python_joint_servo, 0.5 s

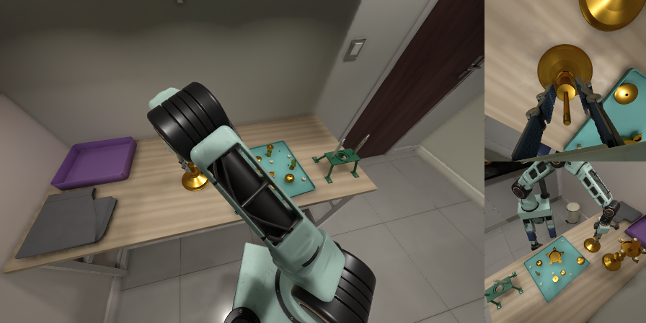R joints -64 52 -18 74 16 57 148, 391 486 903, 1 -1 -100, 97 -24 1, 39. Torso joints 374. Base. Camera -6 151 1503, 61 13 -78, 21 -98 0
arm.servo_j([-1.121, 0.903, -0.312, 1.288, 0.274, 1.000, 2.580])
arm.gripper.move(0.039)
torso.move(0.374)
base.move(0.000, 0.000, 0.000)

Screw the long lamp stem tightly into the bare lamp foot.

arm.servo_j([-1.005, 0.880, -0.113, 1.293, 0.090, 0.979, 1.798])
